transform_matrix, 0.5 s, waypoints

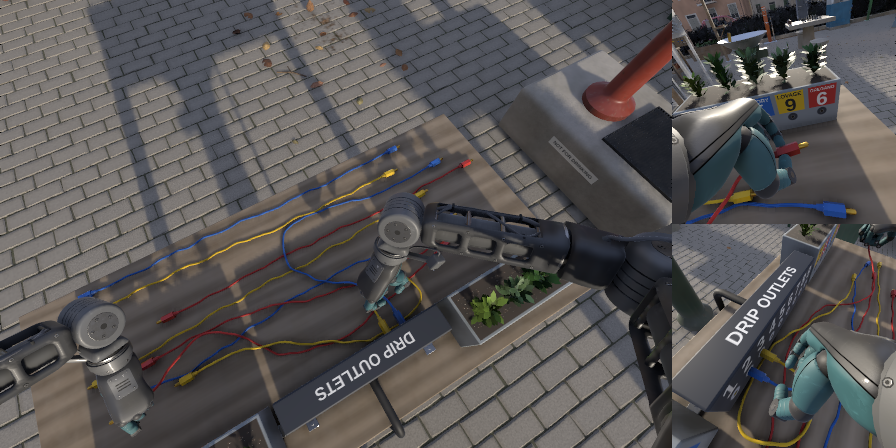R 325 -154 88, -19 -39 -90, -40 87 -29, 15, tips 17 26 107, 17 68 108, 6 43 74, -10 40 66. L 213 389 80, -23 32 -92, 88 47 -6, 3, tips 18 -33 106, 19 -58 107, 7 -45 63, -10 -43 56. Base. Camera 217 -11 793, 39 -8 -92, -19 -98 0
right matrix: -0.896 -0.401 -0.190 0.325 -0.306 0.869 -0.389 -0.154 0.321 -0.290 -0.901 0.088; gripper: 0.015; thumb: 0.017 0.026 0.107; index: 0.017 0.068 0.108; middle: 0.006 0.043 0.074; ring: -0.010 0.040 0.066
left matrix: -0.412 0.882 -0.229 0.213 0.823 0.468 0.323 0.389 0.392 -0.055 -0.918 0.080; gripper: 0.003; thumb: 0.018 -0.033 0.106; index: 0.019 -0.058 0.107; middle: 0.007 -0.045 0.063; ring: -0.010 -0.043 0.056
base: 0.000 0.000 0.000

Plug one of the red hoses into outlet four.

right matrix: -0.567 -0.822 -0.059 0.392 -0.740 0.540 -0.401 -0.221 0.361 -0.184 -0.914 0.103; thumb: 0.018 0.025 0.107
left matrix: -0.682 0.630 -0.371 0.244 0.617 0.768 0.170 0.256 0.392 -0.113 -0.913 0.131; gripper: 0.000; thumb: 0.020 -0.051 0.096; index: 0.022 -0.042 0.098; middle: 0.007 -0.044 0.063; ring: -0.010 -0.043 0.055
